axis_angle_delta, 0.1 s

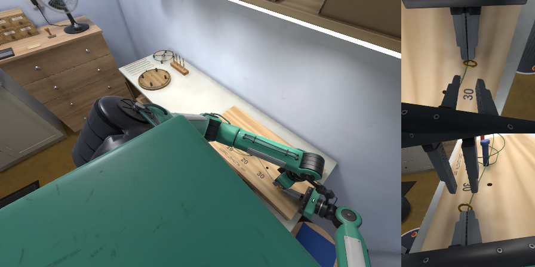R 511 -16 59, -19 89 -41, 98 21 0, 0. L 501 28 93, 0 11 -99, -100 0 0, 26. Base. Camera 99 57 780, 34 46 -82, 80 -60 0

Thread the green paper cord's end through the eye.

right position: 0.3 -3.1 0.0; rotation: -0.42 -0.03 -0.91 1.6; gripper: 0.0
left position: -0.2 1.8 3.4; rotation: 0.98 0.20 -0.02 0.1
base: 0.0 0.0 0.0
